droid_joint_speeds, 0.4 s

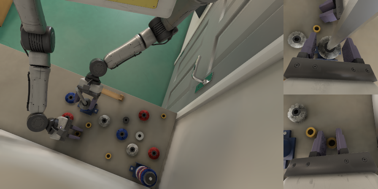R joints -1 10 -8 69 73 -68 77, 376 -140 23, 12 83 -54, 99 -15 0, 25. L joints -21 -5 -51 86 109 38 66, 246 -123 93, 80 -26 -54, -31 -95 0, 62. Torso joints 561. Base. Camera 459 55 841, -36 9 -93, -9 99 13

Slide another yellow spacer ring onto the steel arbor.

[-0.02, 0.01, 0.00, 0.05, -0.01, -0.01, 0.04, 0.76, -0.03, 0.02, -0.01, 0.02, -0.03, 0.00, 0.02, 0.30, 0.000, 0.000, 0.000, 0.000]
